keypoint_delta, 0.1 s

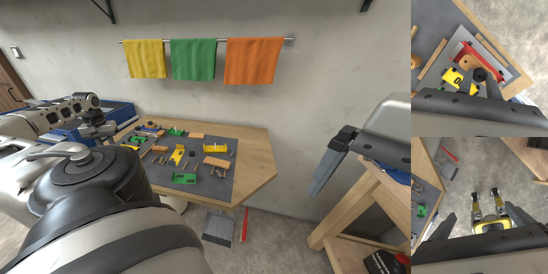R 181 151 68, 0 100 0, 56 0 -83, 110. L -415 359 468, 0 100 0, -97 0 -26, 28. Base. Head 56 32. Camera 433, 0 54 84, 100 0 0

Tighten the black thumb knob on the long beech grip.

R500500500 L500499500486500496514500504 B500500500
